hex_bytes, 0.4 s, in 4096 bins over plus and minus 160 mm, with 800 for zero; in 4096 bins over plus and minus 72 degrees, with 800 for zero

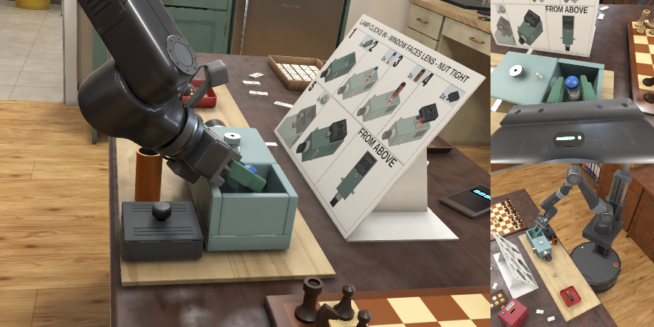R 45 343 701, 72 57 40, 49 0 -87, 32. Base. Camera 443, 5 42 91, 99 -12 0

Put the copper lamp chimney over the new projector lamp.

9027E5740800800800755800800800
